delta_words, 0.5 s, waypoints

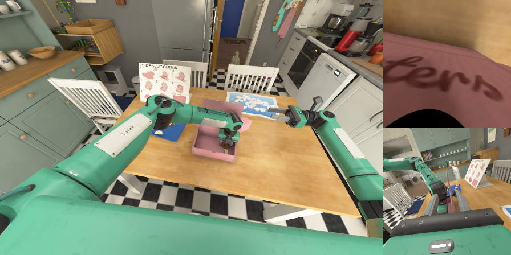R 390 420 458, -97 0 24, 24 6 97, 45. L 205 668 440, 0 100 0, 97 1 -22, 47. Base. Head 6 49. Camera 685, 0 75 66, 100 0 0

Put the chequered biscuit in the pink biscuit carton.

R right 0 L up 39 tipaway 0 B500500500 E499500
